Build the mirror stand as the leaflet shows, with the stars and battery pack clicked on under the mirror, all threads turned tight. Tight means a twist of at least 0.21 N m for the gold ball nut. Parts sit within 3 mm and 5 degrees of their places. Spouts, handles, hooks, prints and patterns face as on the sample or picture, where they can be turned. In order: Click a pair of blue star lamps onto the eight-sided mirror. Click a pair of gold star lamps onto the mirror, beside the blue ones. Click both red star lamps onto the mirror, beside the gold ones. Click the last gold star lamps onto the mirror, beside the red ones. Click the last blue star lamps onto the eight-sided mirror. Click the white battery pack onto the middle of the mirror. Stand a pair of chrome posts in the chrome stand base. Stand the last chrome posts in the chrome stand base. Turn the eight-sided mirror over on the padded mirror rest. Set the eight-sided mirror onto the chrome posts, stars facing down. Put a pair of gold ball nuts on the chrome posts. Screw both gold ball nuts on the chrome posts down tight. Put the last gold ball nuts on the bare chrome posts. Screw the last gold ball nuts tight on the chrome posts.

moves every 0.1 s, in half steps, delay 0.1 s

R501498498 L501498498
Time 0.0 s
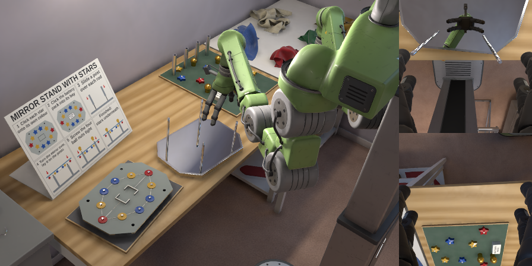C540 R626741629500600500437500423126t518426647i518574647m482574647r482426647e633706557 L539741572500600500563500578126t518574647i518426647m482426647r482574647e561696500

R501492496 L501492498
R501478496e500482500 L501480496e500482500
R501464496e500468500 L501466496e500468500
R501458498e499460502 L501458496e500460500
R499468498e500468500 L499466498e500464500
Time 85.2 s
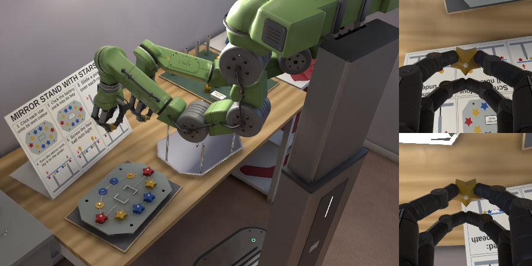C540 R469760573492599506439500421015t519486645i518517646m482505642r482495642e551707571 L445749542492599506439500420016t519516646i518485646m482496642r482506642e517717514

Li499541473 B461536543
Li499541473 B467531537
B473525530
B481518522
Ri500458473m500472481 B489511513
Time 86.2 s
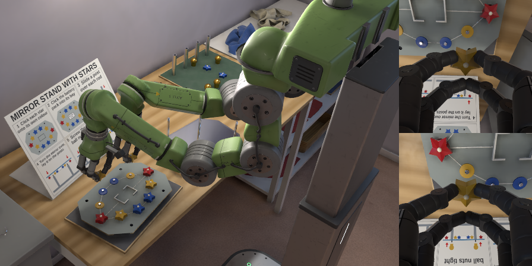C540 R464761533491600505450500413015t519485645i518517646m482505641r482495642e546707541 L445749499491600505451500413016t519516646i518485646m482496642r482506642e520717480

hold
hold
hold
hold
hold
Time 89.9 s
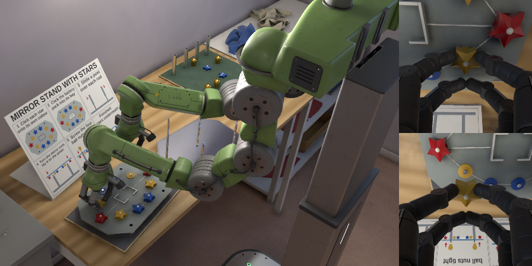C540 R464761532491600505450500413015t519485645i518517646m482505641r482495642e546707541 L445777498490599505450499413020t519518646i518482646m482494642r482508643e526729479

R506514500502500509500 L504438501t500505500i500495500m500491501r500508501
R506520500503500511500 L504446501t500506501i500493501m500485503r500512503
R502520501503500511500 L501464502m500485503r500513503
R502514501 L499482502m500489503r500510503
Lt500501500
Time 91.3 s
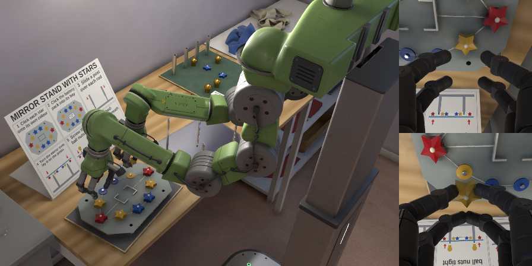C540 R464765532484598507450498413015t518485645i518517646m482505641r482495642e550712541 L445765498489599505450499413034t519525647i518475646m482475646r482525647e524725479

hold
R502508501500502500500
R502524501498504499500
R503540503
R503548503499504498500
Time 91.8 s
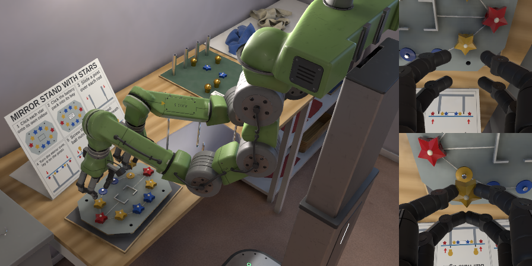C540 R464769532485599506449498414015t518485645i518517646m482505641r482495642e550712541 L445765498489599505450499413034t519525647i518475646m482475646r482525647e524725479

R503544503
R502530501
R502520501
R502514501
R504514501
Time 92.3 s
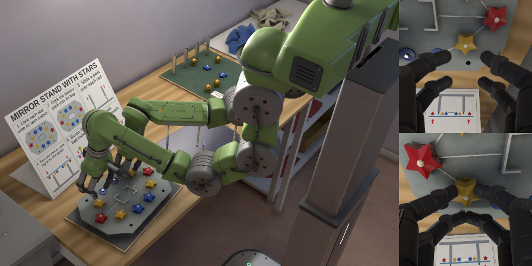C540 R464778532486599506448498415015t518485645i518517646m482505641r482495642e549712541 L445765498489599505450499413034t519525647i518475646m482475646r482525647e524725479

R506520502
R504516501t501528485i499458472
R506518502i499458473
R505518504i499458473
R505518504i499458473
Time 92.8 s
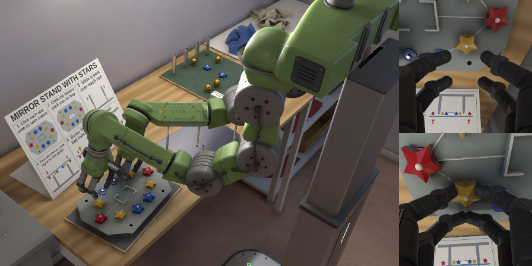C540 R464779532485599506448497415015t518485645i518516645m482505641r482495642e549712541 L445765498489599505450499413034t519525647i518475646m482475646r482525647e524725479

Rt501529484i500459474
hold
hold
R506506502t500515493i500477490m500485492r500515492
R506494502t499500500i500499500m500499500r500501500
R506482502t500499500i500501500m500501500r500499500
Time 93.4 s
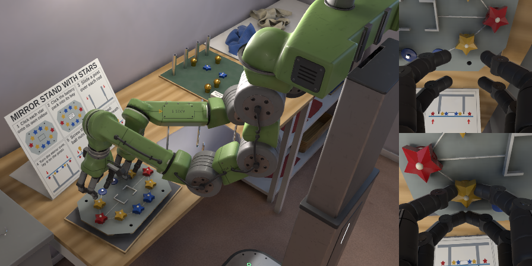C540 R464779532486599506448498415017t518485645i518517646m482505642r482494642e549712541 L445765498489599505450499413034t519525647i518475646m482475646r482525647e524725479

R506464502t500498500m500501500r500499500 L504494501
R504434501t500498499i500500499m500501499r500499499 L506480502
R506418500t500498500m500504501r500496501 L506462500
R504412501t500492501i500507501m500514503r500487503 L506438502
R503412503500498500500i500506501m500515504r500485504 L507422510
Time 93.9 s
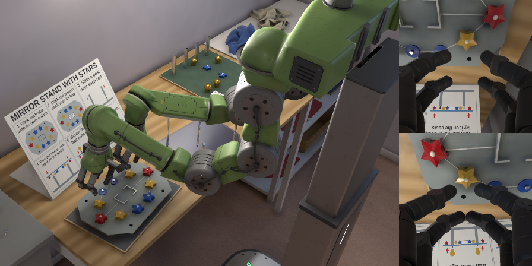C540 R464762532485599506448497415023t518481645i518520646m482511643r482489643e549711541 L445757498489599505450499413034t519525647i518475646m482475646r482525647e523723480

R511416520500494500500m500513503r500487503e492488500 L519426535e494456513
R522426540500490500500e498498508 L535440560499496498500e510454517
R536450571500482500500m500504501r500496501 L551466585499494498500
R550476595501474502500i500501500 L560486602500494500500
R556494610501472502500 L563496609502496501500
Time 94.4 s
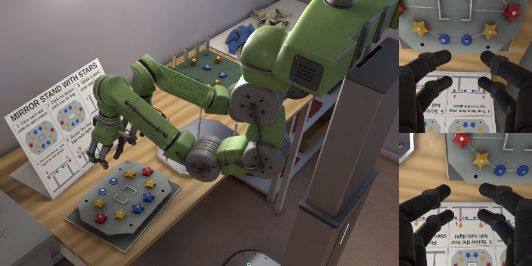C540 R469747543483599505457497410033t518475646i518524646m482524646r482476646e551712545 L453745513490599504453498412034t519525647i518475646m482475646r482525647e524715483

R556498611501472502500m500501500 L563500609502494499500
R556500610502470501500 L561500607501494498500
R556500610502470501500 L561500607501494498500
R554500609501470502500 L562500605502494499500
R554500609501470502500 L563498607
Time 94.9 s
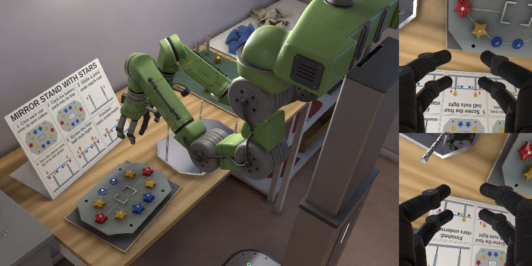C540 R484747572480598500483497402034t518475646i518525646m482525647r482475647e563719558 L469745542490599503458498409034t519525647i518475646m482475646r482525647e527716492

R556500610503472503500 L561498607502496501500
R557500608502472501500 L561498607500494500500
R555500607502470501500 L561498607501494498500
R553500606501470502500 L561498607502494499500
R555500607503470503500 L562500605502494499500
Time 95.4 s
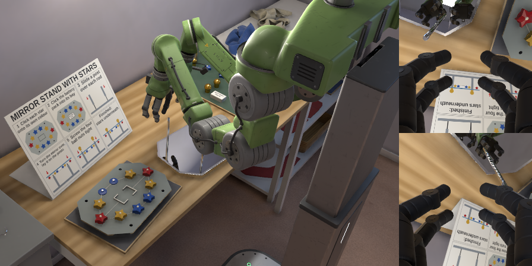C540 R498747601478597495510497401034t518475646i518525646m482525647r482475647e572720570 L485745571490599502462498407034t519525647i518475646m482475646r482525647e528715507

R555498607503472503500 L562498605502494499500
R553498606503472503500 L562496605
R554502605501470502500 L560502604504496501500
R551516600501472502500 L554522596504494501500
R546536588503476503500 L547546584502496499500
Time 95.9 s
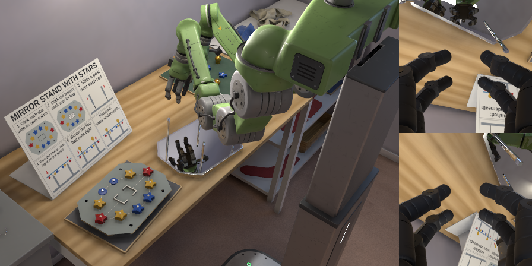C540 R512747630477597489537498407034t518475646i518525646m482525647r482475647e576716584 L501746600490599502467498406034t519525647i518475646m482475646r482525647e530710527

R530566556504484501500 L529574552502498499500
R514584525502492501500 L511592520
R503572503 L501580498
R499546496 L497552495504500499500
R498522493 L497526495
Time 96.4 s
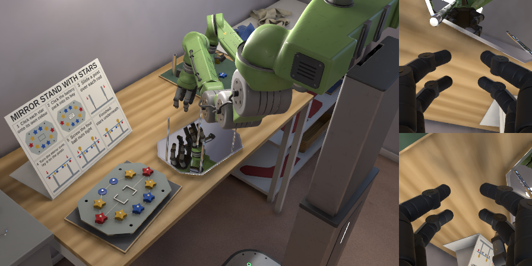C540 R517765641477597487546499411034t518475646i518525646m482525647r482475647e579718590 L507765610490599502469498405034t519525647i518475646m482475646r482525647e533710534

hold
hold
L499498496
hold
hold
